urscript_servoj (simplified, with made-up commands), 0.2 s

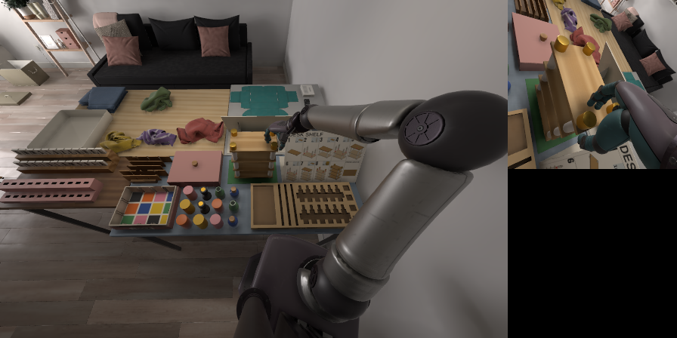R joints -3 31 26 99 28 28 -68, 499 284 296, 0 1 -100, 37 93 0, 52, tips 15 13 124, 24 78 125, 6 82 125, -10 40 66, -22 39 60. Torso joints 796. Camera 7 181 868, 49 20 -84, 38 -92 0
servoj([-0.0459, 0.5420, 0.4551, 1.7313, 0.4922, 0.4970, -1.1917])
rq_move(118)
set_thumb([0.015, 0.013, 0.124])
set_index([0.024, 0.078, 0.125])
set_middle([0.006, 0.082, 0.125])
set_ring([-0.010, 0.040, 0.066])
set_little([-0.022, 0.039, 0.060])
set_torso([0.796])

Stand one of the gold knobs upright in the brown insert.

servoj([-0.0446, 0.5431, 0.4564, 1.7334, 0.4929, 0.4945, -1.1940])
rq_move(134)
set_thumb([0.015, 0.017, 0.124])
set_index([0.024, 0.077, 0.125])
set_middle([0.006, 0.076, 0.125])
set_ring([-0.010, 0.040, 0.067])
set_little([-0.021, 0.039, 0.061])
